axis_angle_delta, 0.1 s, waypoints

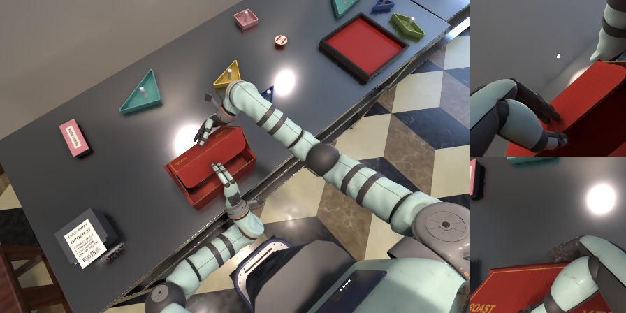R 592 -31 127, -27 90 -33, 61 -11 -79, 81, tips 14 -5 104, 18 89 104, 3 89 105. L 476 -19 157, 99 -11 -3, -3 0 -100, 21, tips 12 -19 106, 18 -48 107, 3 -57 108. Base. Camera 255 93 826, 30 -24 -92, -63 -77 -1

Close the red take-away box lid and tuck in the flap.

right position: -0.2 0.0 -0.2; rotation: -0.13 -0.92 0.38 1.9; gripper: 7.9; thumb: -0.9 0.1 -0.1; index: 0.0 -0.1 0.1; middle: -0.1 -0.2 0.1
left position: -0.4 0.1 -0.6; rotation: 0.00 1.00 0.00 14.0; gripper: 4.2; thumb: 0.1 0.9 -0.2; index: 0.0 -1.6 -0.2; middle: 0.1 -1.1 -0.4
base: 0.0 0.0 0.0
